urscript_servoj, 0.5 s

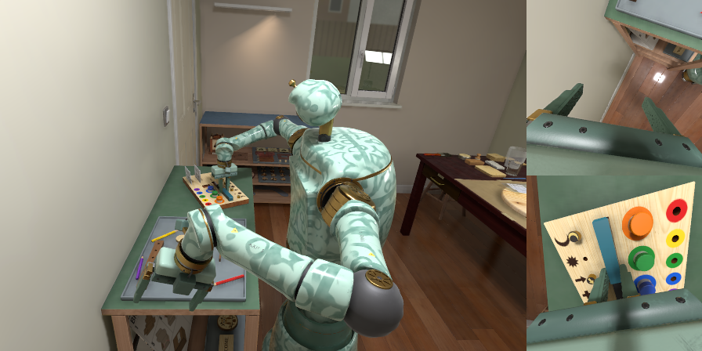R joints 66 88 -76 109 -122 87 63, 378 -471 44, 0 1 -100, 91 41 0, 20. L joints 121 80 -105 118 110 -85 -18, 486 372 220, 42 -9 -90, -90 -16 -41, 105. Torso joints 298. Base. Camera 367 873 735, -11 -90 -41, -99 10 6
servoj([1.1585, 1.5286, -1.3277, 1.9106, -2.1372, 1.5113, 1.1047]) # right
rq_move(208) # right
servoj([2.1162, 1.3974, -1.8250, 2.0654, 1.9199, -1.4897, -0.3085]) # left
rq_move(11) # left
set_torso([0.298])
set_base([0.000, 0.000, 0.0000])

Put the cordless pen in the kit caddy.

servoj([1.1524, 1.5231, -1.3306, 1.9041, -2.1377, 1.5007, 1.1083]) # right
rq_move(173) # right
